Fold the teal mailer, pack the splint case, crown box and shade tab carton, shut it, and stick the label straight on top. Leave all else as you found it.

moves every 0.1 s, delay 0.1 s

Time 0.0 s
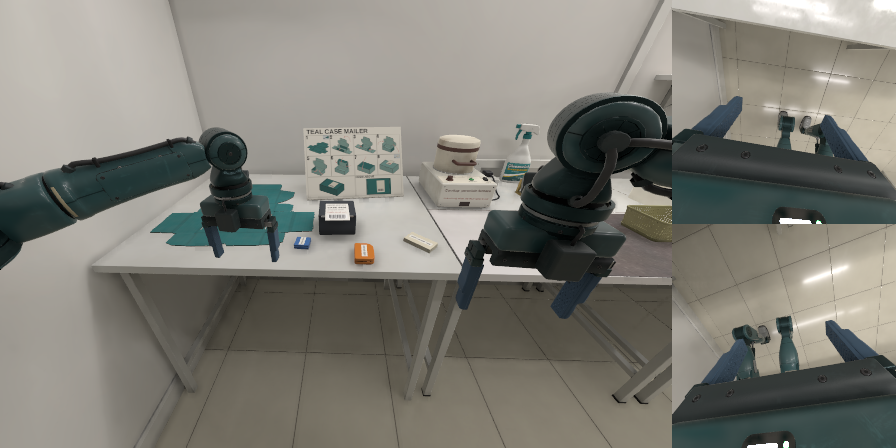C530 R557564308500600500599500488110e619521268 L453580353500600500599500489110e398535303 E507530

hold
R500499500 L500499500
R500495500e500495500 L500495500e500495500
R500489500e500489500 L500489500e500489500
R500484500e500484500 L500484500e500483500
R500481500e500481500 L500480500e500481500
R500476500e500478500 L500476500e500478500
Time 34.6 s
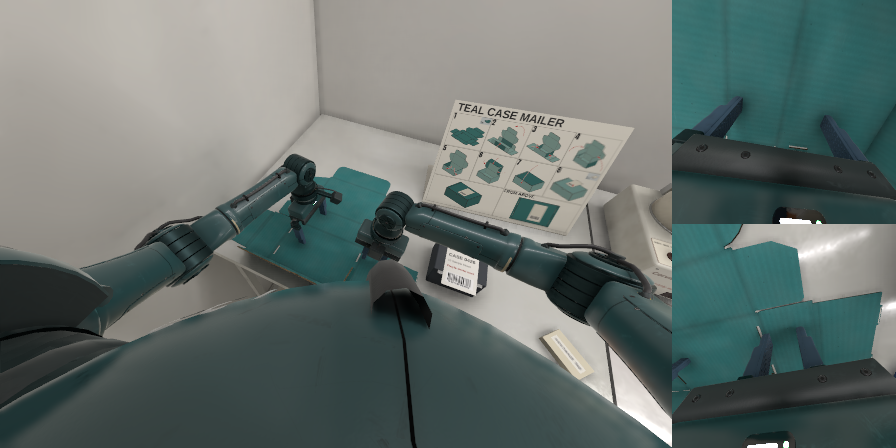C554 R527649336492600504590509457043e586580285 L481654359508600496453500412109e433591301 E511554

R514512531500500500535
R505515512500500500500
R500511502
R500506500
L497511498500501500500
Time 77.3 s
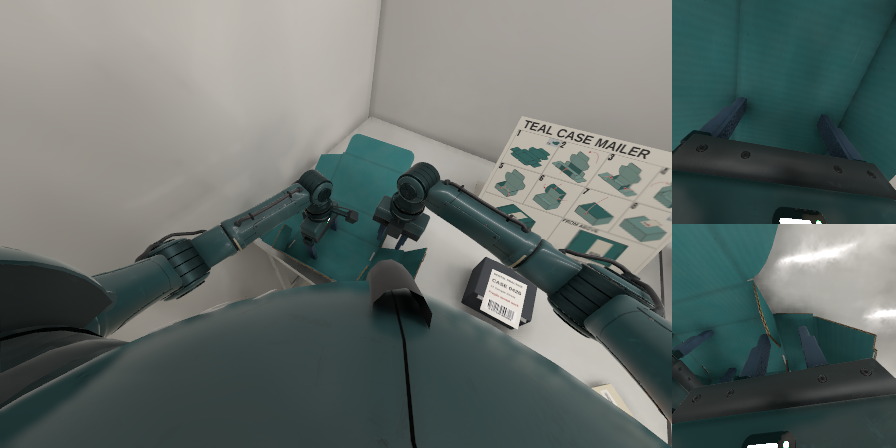C554 R532638338492600504586508450040e585584282 L490653345505600497450500413100e432595297 E511554

R473498514503500504500
R474501515504500507500
R478505518505500509500
R483510519506500510500
R487513518506500510500
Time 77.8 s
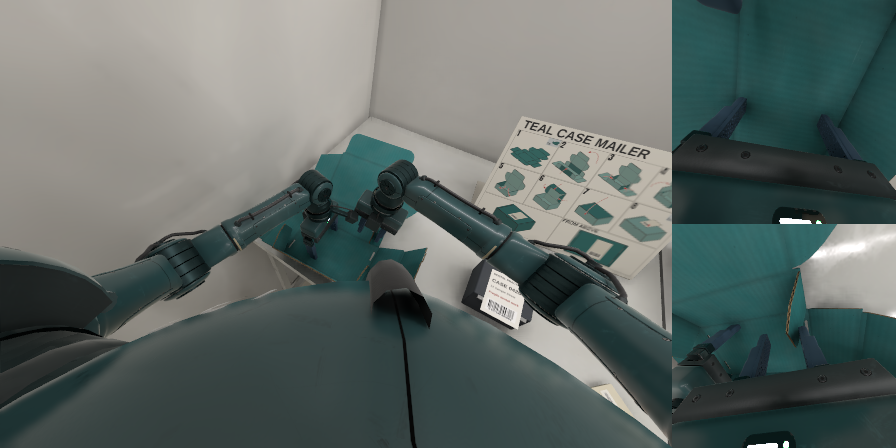C554 R520639346482598510585521451040e578585284 L490653345505600497450500413100e432595297 E511554

R493515516505500509500
R497515513504500507500
R499510508503500504500
R500503502501500501500
R503492493497500495500
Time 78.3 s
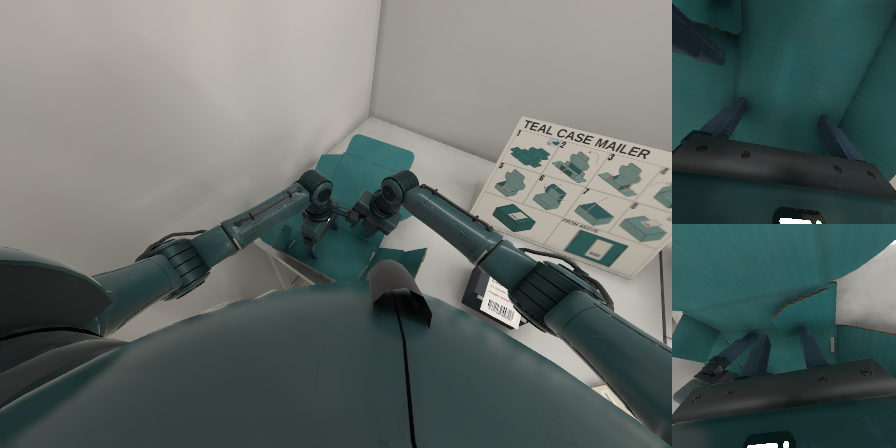C554 R517645352471594517582534453040e576587283 L490653345505600497450500413100e432595297 E511554

R508484484494500490500
R515481477493500488500
R522482474493500488500
R521478472493500489500
R515474472494500490500e515490501
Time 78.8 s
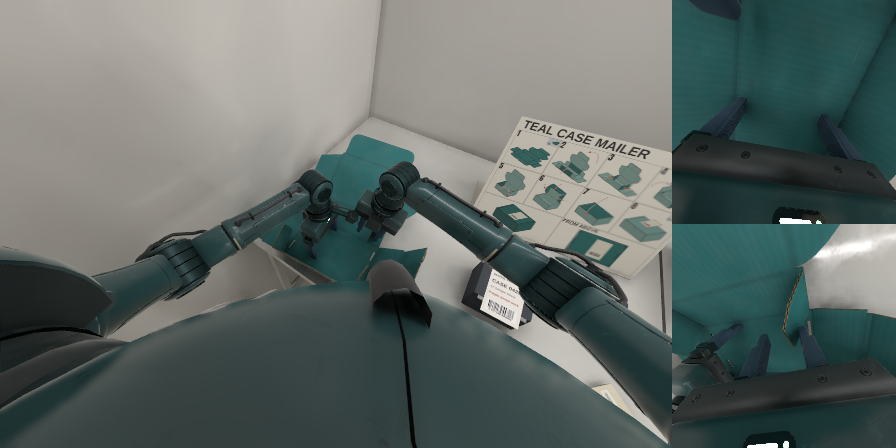C554 R524636342487599508586515451040e582584283 L490653345505600497450500413100e432595297 E511554

R508482481
R503493493
hold
hold
hold
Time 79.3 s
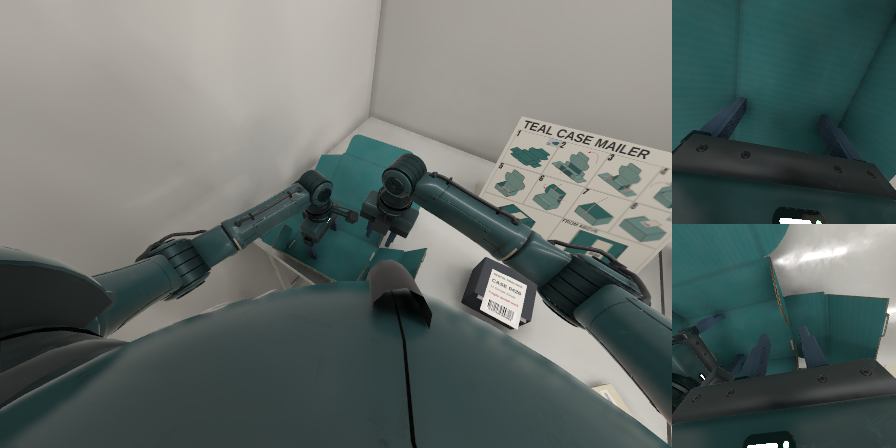C554 R526630335494600504587508450040e585582283 L490654345505600497450500413100e432595297 E511554

hold
R501501501
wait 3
R507490495 L507509498
R513482489 L514508498
R512485491 L520507498
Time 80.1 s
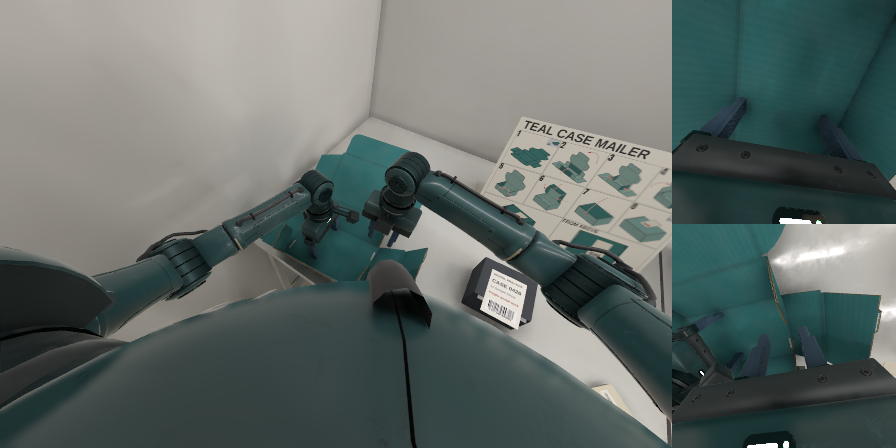C554 R529626333494600504587508451040e588581282 L492654345505600497450500413100e434595297 E511554

L519503498500500499510
L509481499
R498500501499497499540 L497456501499500498500
R490499501500481498540 L486438505
R481500503500463497540 L480440510499500498500
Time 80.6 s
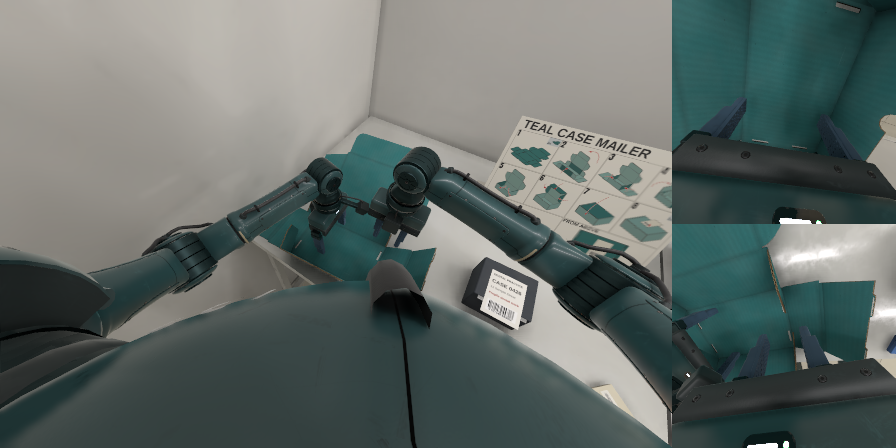C554 R529624332495600503591506460052e588580283 L494639345507600496450500413100e433592300 E511554

R476501504500454497540 L477459529497500499500
R474501505500452497500 L476478548496500499500
R472502507501452498500 L481492558496500500500
R469502510502452499500 L487497556497500499500
R466503512504453501500e476487515 L494499536
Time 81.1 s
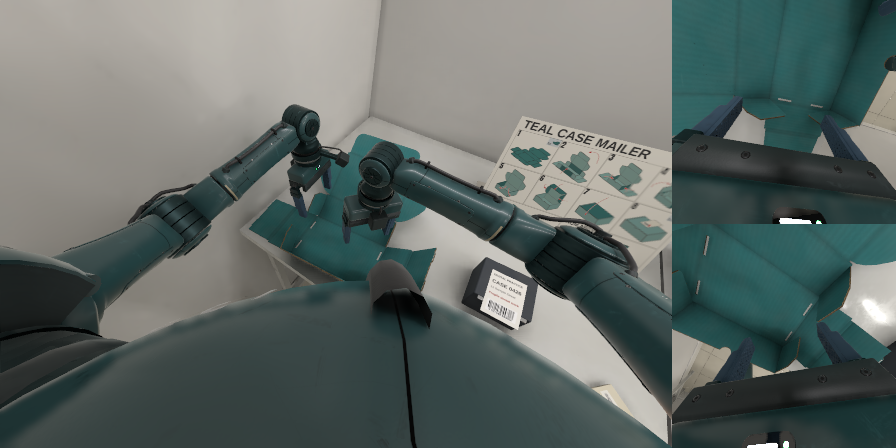C554 R515625335498600501591501542092e577574292 L484627368508599490450495413110e437579312 E511554

R463508514505454504500 L497499514500500500500
R467522513505461505500
R474538510504470504500 L500501500
R486554506503484502500
R495560502
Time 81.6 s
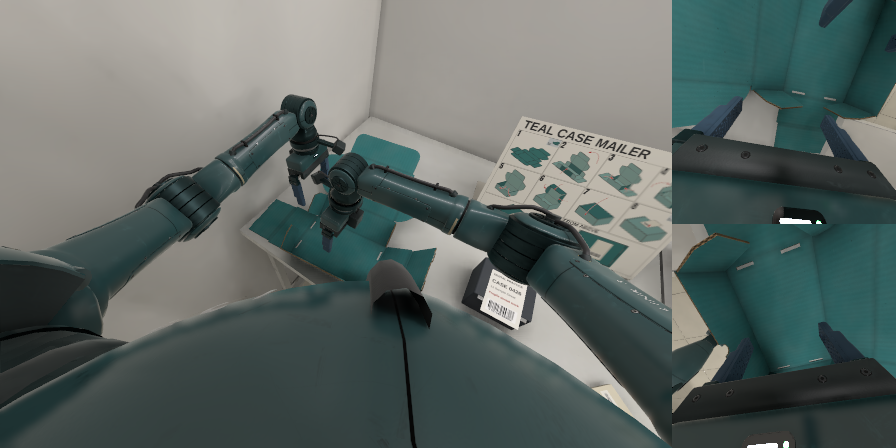C554 R500640341491600505550500586092e564575294 L484627371508599490450495414110e439576314 E511554

R500549499
R501531499500500500500
R501514500
R501508499
hold
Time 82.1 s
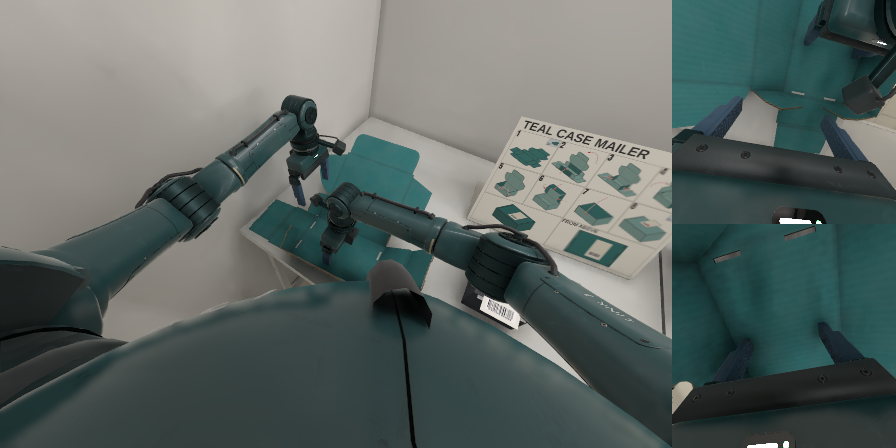C554 R500653342492599506550499587091e559580291 L484627371508599490450496413110e439576314 E511554

hold
hold
hold
R501509499 L499517500
R501511499 L497531497
L491526486498499501500
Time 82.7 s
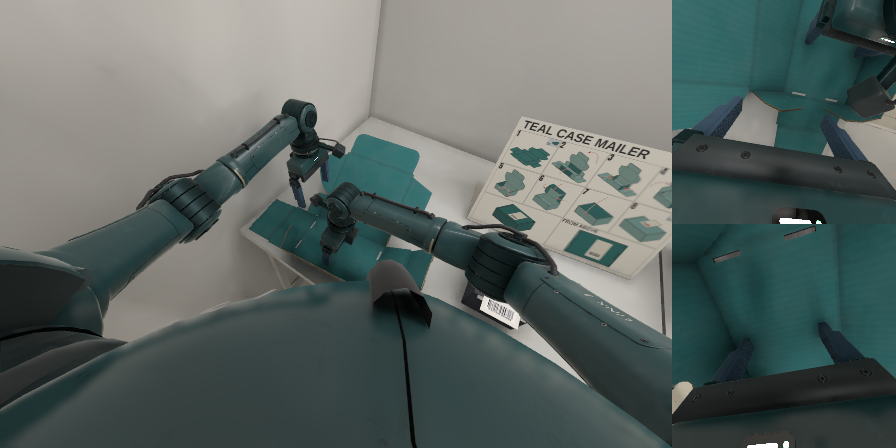C554 R500653342492600506550499587091e559580292 L483632371508599490450495413110e439577314 E511554

L485507477497499501500
L483495473496500502500
L484493473494500504500
L485497475493500504500
L486500477493500504500
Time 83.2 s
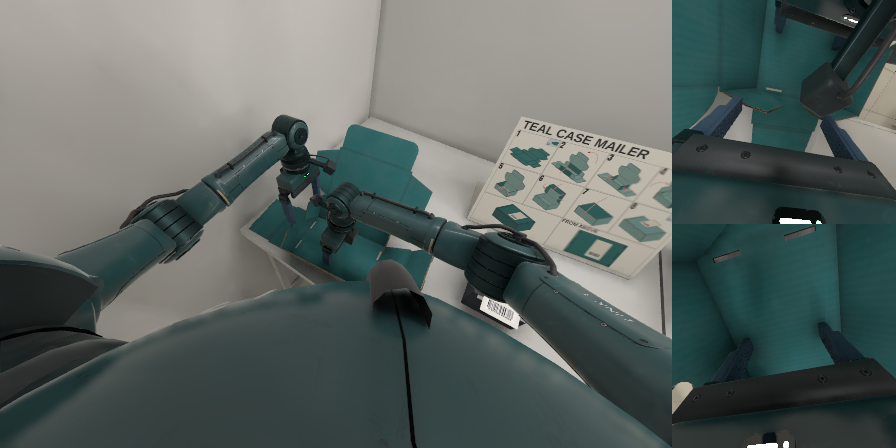C554 R500653342492600505550499587091e559580292 L476633358504599484451488414110e429584307 E511554

L490501486
L496501495497500501500
L499501500
hold
L499502500
L498503494501500500500
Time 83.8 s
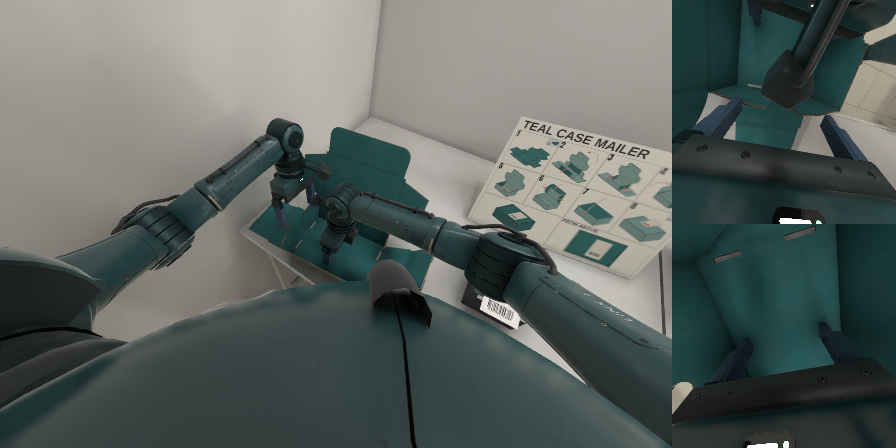C554 R500653342492600505550499587091e559580292 L473632354503598480451484414110e427585306 E511554

L496504489502500499460
L496506491504500497460
L498506497505500497460
L500506501505500497460
L502505504504500498461
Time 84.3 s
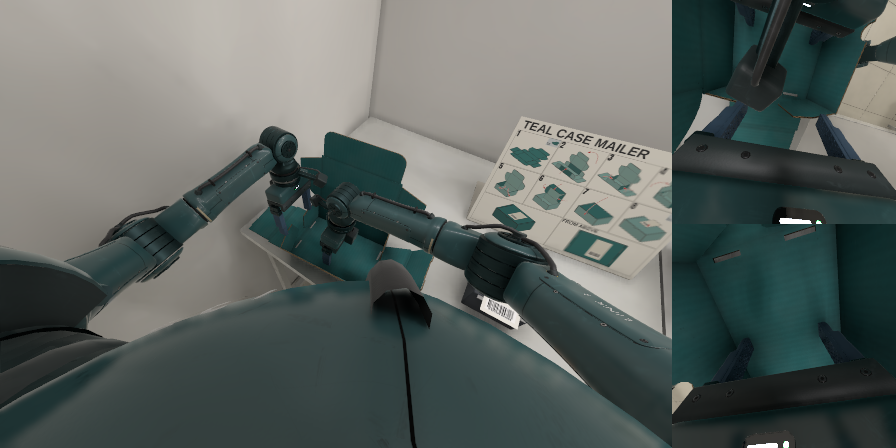C554 R500653342492600505550499587091e559580292 L472634351506599487451492413087e421588301 E511554

L502505505502500498500
R501507498499500501489 L503505506
R503487496499500500500e511495503 L503504506
R506464492498500499474e521487507 L504503507500500500500
R513447489499500498500e530482508 L503503505
